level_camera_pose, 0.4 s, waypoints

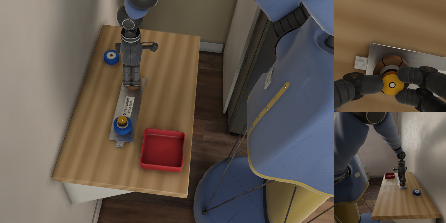R -69 918 806, 0 100 0, 2 0 -100, 15, tips 0 -20 157, 15 18 159, -15 17 159. Base. Camera 968, 5 81 58, 100 -6 0
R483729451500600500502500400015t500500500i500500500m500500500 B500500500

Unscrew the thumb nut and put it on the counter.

R483729451501600500573499432000t500519489i500485493m500485493
